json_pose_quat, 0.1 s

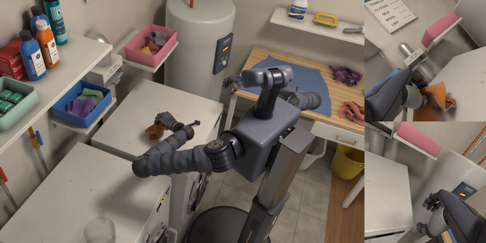R 459 -376 986, 22 11 -97, 97 -15 21, 42, tips 15 19 124, 21 75 125, 4 75 125, -13 76 122, -27 78 109. L 546 71 961, 60 0 -80, -79 10 -60, 7, tips 15 -37 124, 21 -58 126, 4 -59 126, -13 -54 122, -28 -54 109. Base. Camera -346 933 2224, 46 -53 -71, -71 -70 6
{"right": {"position": [0.459, -0.376, 0.986], "rotation": [0.032, 0.750, 0.649, 0.122], "gripper": 0.042, "thumb": [0.015, 0.019, 0.124], "index": [0.021, 0.075, 0.125], "middle": [0.004, 0.075, 0.125], "ring": [-0.013, 0.076, 0.122], "little": [-0.027, 0.078, 0.109]}, "left": {"position": [0.546, 0.071, 0.961], "rotation": [0.236, -0.636, 0.703, -0.212], "gripper": 0.007, "thumb": [0.015, -0.037, 0.124], "index": [0.021, -0.058, 0.126], "middle": [0.004, -0.059, 0.126], "ring": [-0.013, -0.054, 0.122], "little": [-0.028, -0.054, 0.109]}, "base": [0.000, 0.000, 0.000]}

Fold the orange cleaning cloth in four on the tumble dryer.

{"right": {"thumb": [0.015, 0.018, 0.124], "middle": [0.004, 0.076, 0.125]}, "left": {"position": [0.540, 0.060, 0.959], "rotation": [0.286, -0.644, 0.686, -0.180], "gripper": 0.000, "thumb": [0.016, -0.048, 0.120], "index": [0.021, -0.051, 0.123], "middle": [0.004, -0.056, 0.124], "ring": [-0.013, -0.052, 0.122]}}
